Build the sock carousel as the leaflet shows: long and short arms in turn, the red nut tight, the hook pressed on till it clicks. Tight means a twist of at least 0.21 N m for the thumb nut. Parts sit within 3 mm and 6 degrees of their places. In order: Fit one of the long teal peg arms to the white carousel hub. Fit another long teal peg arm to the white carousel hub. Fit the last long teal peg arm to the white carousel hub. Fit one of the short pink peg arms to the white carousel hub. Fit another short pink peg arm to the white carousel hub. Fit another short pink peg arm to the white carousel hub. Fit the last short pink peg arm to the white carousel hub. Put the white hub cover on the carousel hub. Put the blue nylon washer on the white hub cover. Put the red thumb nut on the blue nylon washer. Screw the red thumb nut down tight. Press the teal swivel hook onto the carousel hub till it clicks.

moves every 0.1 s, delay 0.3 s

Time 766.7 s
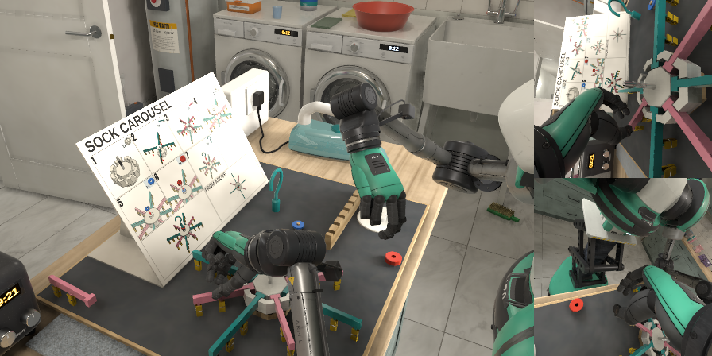C531 R550627425502600500536499407025t515527624i523567625m507567625r490541566l479539559e600624472 L478642403442582495522509403018t515470624i524437625m507437625r490459562l478460555e524649313

L439494498498521503500r500500502e479477497
L436494498499522503500r500500502e478474503
L436494499499522504500e478470509
L438495498499521504500e479467516
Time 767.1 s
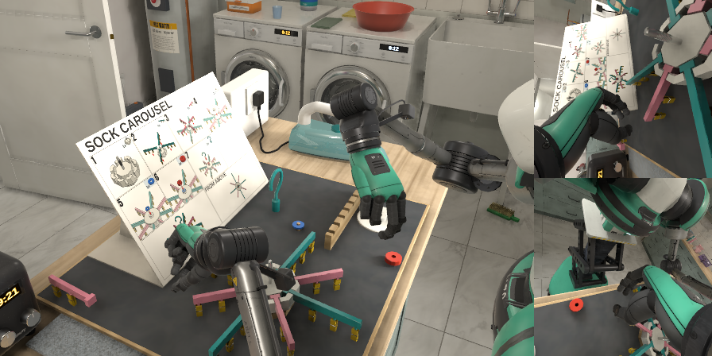C531 R550627424502600500536499407025t515527624i523567625m507567625r490541566l479539559e600624472 L456639403440580507496505400017t515469624i524437625m507437625r490460565l479461560e515640311

L441496498499520504500
L449498499500518504500
L458499499500515503500
L470502499500511503500
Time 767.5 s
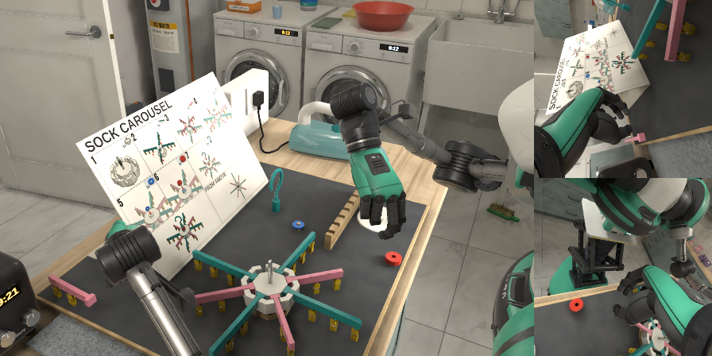C531 R550627424502600500536499407025t515527624i523567625m507567625r490541566l479539559e600624472 L431637403441577523466502406017t515469624i524437625m507437625r490460566l478461560e506626317

L481504500500507502500
L491505500
L497502500500501501500
hold
